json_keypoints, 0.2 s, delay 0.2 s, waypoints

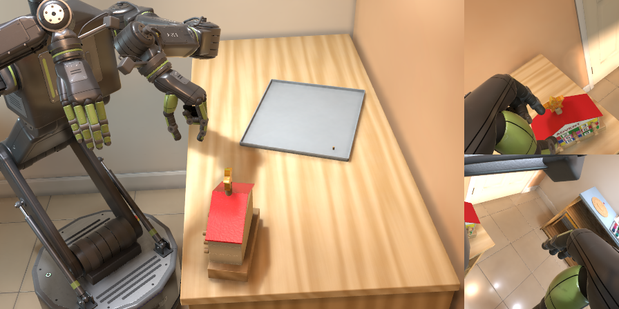R 472 -163 361, 0 0 -100, 94 -34 -1, 96, tips 15 -12 123, 21 106 124, 4 106 125, -13 107 122, -28 104 102. L 576 -12 307, 19 -18 -96, -83 -56 -6, 20, tips 15 -22 124, 15 -71 125, 7 -43 74, -10 -40 65, -21 -39 59. Base. Camera 1353 -618 1000, -58 54 -61, 71 71 -4
{"right": {"points": [472.8, -162.8, 480.6, 417.6, -143.0, 360.9, 526.8, -182.2, 360.3], "thumb": [15.0, -12.0, 123.1], "index": [21.1, 105.6, 124.2], "middle": [4.0, 106.3, 125.3], "ring": [-12.5, 106.7, 121.6], "little": [-28.1, 104.4, 102.2]}, "left": {"points": [553.3, 9.7, 422.8, 559.7, -23.4, 305.9, 592.9, -0.9, 308.2], "thumb": [15.0, -22.3, 124.0], "index": [14.9, -71.4, 125.4], "middle": [6.6, -43.4, 74.0], "ring": [-9.6, -39.8, 65.3], "little": [-21.0, -38.8, 59.1]}, "base": [0.0, 0.0, 0.000]}

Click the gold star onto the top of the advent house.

{"right": {"points": [473.9, -162.3, 479.5, 418.7, -142.6, 359.8, 527.8, -181.9, 359.2]}, "left": {"points": [548.2, 5.3, 423.8, 554.2, -27.5, 306.8, 587.2, -4.7, 309.0], "index": [14.8, -71.0, 125.3], "middle": [6.5, -43.5, 74.3], "ring": [-9.6, -40.2, 65.3], "little": [-20.4, -38.6, 59.1]}, "base": [0.1, 0.0, 0.001]}
